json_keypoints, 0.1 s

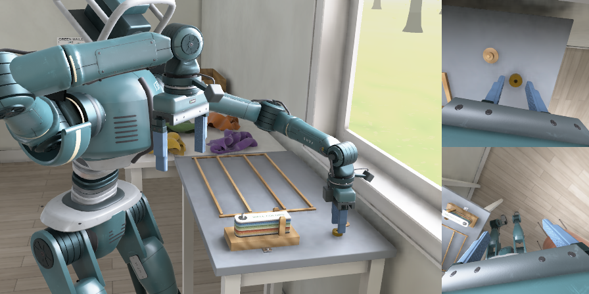R 377 -179 359, 0 0 -100, 0 -100 0, 110. L 543 333 35, 5 3 -100, 59 -81 0, 44. Base. Camera 876 -859 668, -49 81 -33, 85 53 3
{"right": {"points": [376.5, -179.0, 478.9, 376.5, -113.9, 359.0, 376.5, -243.9, 358.9]}, "left": {"points": [536.9, 329.5, 154.3, 561.4, 307.2, 34.6, 523.6, 359.0, 34.4]}, "base": [0.0, 0.0, 0.000]}

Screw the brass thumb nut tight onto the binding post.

{"right": {"points": [376.5, -178.9, 478.9, 376.5, -113.8, 359.0, 376.5, -243.8, 358.9]}, "left": {"points": [542.4, 332.3, 156.9, 561.7, 306.6, 36.9, 523.9, 358.3, 36.8]}, "base": [0.0, -0.2, 0.000]}
